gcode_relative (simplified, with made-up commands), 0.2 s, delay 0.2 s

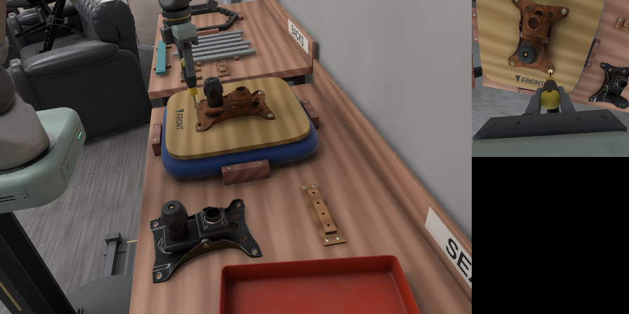R 448 160 257, 0 0 -100, 30 -95 0, 31. Base. Camera 492 -770 624, 4 81 -58, 99 -13 -11

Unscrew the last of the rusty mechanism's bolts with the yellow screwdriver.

G91 G1 X0.0 Y0.2 Z4.0 A0.0 B0.0 C0.0 S21.4
